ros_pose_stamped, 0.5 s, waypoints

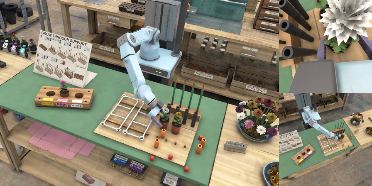R 670 343 72, 9 83 -56, 99 -12 -1, 72. Base. Camera 1698 563 1064, -73 -28 -63, -40 92 5
pose: {position: {x: 0.6700, y: 0.3432, z: 0.0723}, orientation: {x: -0.661, y: -0.585, z: -0.350, w: 0.315}}
gripper: {position: 0.0718}
base: {forward: 0.0000, left: 0.0000, turn_left: 0.000}

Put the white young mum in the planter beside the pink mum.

pose: {position: {x: 0.6713, y: 0.3456, z: 0.0714}, orientation: {x: -0.661, y: -0.584, z: -0.351, w: 0.314}}
gripper: {position: 0.0560}
